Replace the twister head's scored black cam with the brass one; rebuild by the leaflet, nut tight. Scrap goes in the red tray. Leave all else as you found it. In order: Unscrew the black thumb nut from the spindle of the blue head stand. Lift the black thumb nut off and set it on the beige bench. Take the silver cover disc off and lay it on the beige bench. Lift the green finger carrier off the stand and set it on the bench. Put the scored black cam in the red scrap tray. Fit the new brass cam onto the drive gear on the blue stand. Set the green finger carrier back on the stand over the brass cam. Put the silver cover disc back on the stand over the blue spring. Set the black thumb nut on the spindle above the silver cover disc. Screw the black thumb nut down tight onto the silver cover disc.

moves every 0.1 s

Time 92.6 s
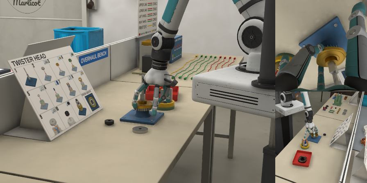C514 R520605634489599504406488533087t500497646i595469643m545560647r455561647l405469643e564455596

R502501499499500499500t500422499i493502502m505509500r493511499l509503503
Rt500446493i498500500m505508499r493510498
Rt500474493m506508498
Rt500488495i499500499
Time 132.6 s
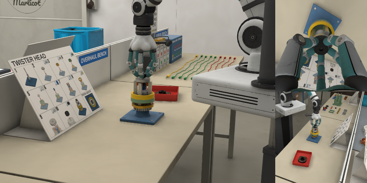C514 R509574638500600500421500439029t500477646i521493646m513519646r487518646l479493646e571449586

R502499500500552501500
R502499500500551501500
R501498500499551500500
R501498500499552500500
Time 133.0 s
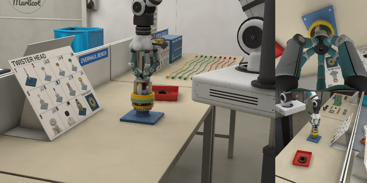C514 R509574638500600500400500502029t500477646i521493646m513519646r487518646l479493646e571449586

R501499499500552501500
R501498499500552501500
R501498500500552500500i484507491m491484491r509485491
R501499500500552500500
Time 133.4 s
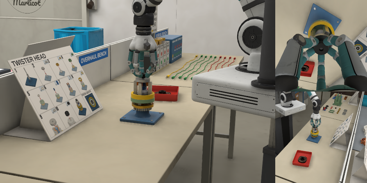C514 R509574638500600500439500579029t500477646i521493646m514519646r487518646l479493646e571449586

R501498500500552500500
R501498500500552501500
R501498500500552501500
R501498500500552500500
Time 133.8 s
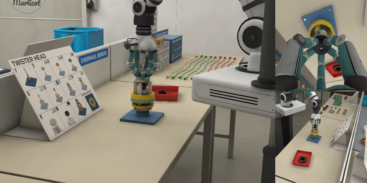C514 R509574638500600500513500599029t500477646i521493646m514519646r487518646l479493646e571449586

R501498500500551500500
R501498500500551501500
R501498500500552501500
R501498500500552500500
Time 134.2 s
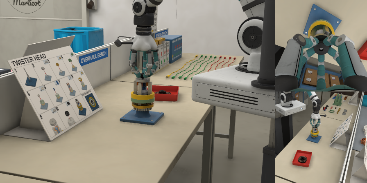C514 R509575638500600500579500561029t500477646i521493646m514519646r487518646l479493646e571449586

R501498500500552500500
R501498500500552500500
R501498500500552500500t500513493m492484491l516506491
R501498500500552500500
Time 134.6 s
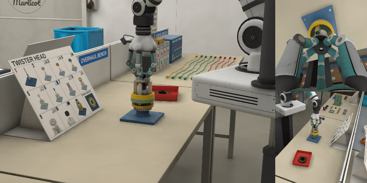C514 R509575638500600500599500487029t500477646i521493646m514519646r487518646l479493646e571449586

R501498500500545501500
R502498500500525501500r508484490
R502498500500508500500
hold
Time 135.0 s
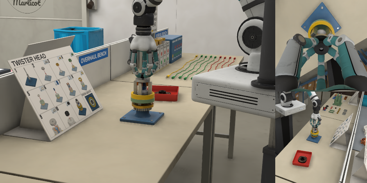C514 R509575638500600500590500456029t500477646i521493646m514519646r487518646l479493646e571449586

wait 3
R502497500
hold
hold
Rt500509496i489504495m495489495r505490495l510504495
Rt500502499i497501499m499497499r501497499l503501499
R502498500500499500500t500499500i501500500m500501500r500501500l499500500
R502498500500495500500
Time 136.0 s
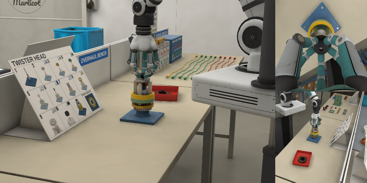C514 R509574638500600500591500458033t500475647i523492646m515520647r486519647l478492647e571449586

R502499500500478500500t500500499i501500499m501501499r500500499l500500499
R502499500500459500500t500500499r500501499l500500499
R501499500500450500500t500497500i503499500m503502500r498503500l497500500
R501499500500448500500t500497500m502502500r498503500l497501499
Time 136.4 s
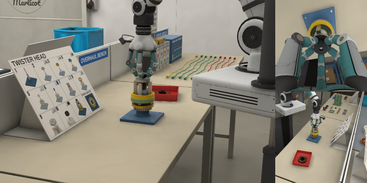C514 R509574638500600500600500507035t500475646i525492646m516521646r486520646l476491646e571449586

R502500500500448500500
R502500500500449500500m500501500l499500500
R501499500500449500500r499501500l499500501
R501499500500448500500
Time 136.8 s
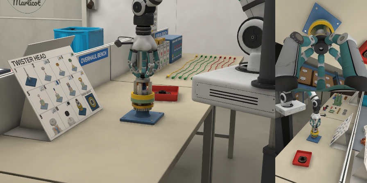C514 R509574638500600500558500582039t500472646i526492646m517522646r484522646l474492646e571449586

R502499500500448500500t500499500i501500500
R502499500500448500500l499500500
R501499500500448500500
R501499500500449500500
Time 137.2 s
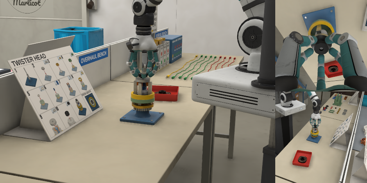C514 R509574638500600500492500600040t500471646i527492646m517522646r484523646l473492646e571449586

R501499500500449500500
R501499500500448500500
R502499500500448500500
R502499500500448500500
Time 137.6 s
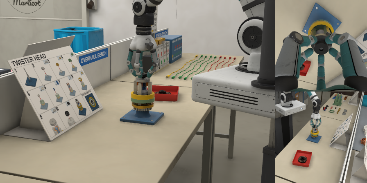C514 R509574638500600500424500565040t500471646i527492646m517522646r484523646l473492646e571449586

R501499500500448500500
R501499500500449500500
R501499500500449500500
R502499500500448500500
